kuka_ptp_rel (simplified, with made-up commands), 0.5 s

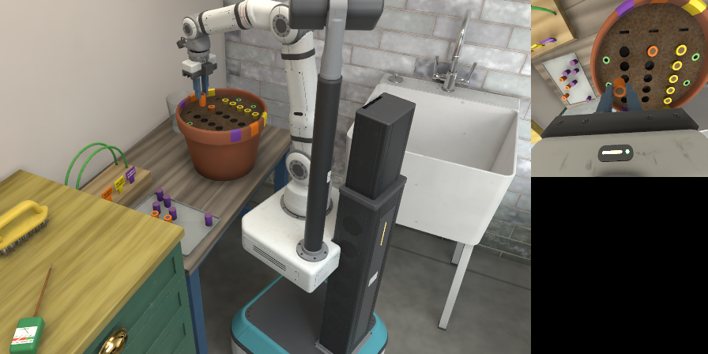R joints -2 7 104 0 69 -1, 505 17 329, 0 1 -100, 5 -100 -1, 22. Torso joints 387. Base. Camera -576 920 1046, 52 -60 -61, -75 -67 1

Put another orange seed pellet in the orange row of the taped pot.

PTP_REL {A1 9.00, A2 4.08, A3 2.06, A4 -0.02, A5 -6.36, A6 -8.50}
GRIP(13.0)
